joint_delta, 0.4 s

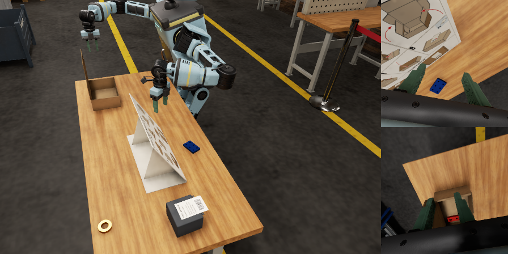R joints 112 43 -93 91 -82 87 -42, 524 -229 1043, 0 10 -100, -100 0 0, 38. L joints 131 109 -110 131 86 -97 -26, 257 485 1005, 1 -1 -100, -75 -66 0, 71. Torso joints 479. Base. Camera 532 1650 1810, -28 -74 -62, -94 33 3

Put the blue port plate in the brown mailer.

R501500500501500501500500 L460624471441421561236504
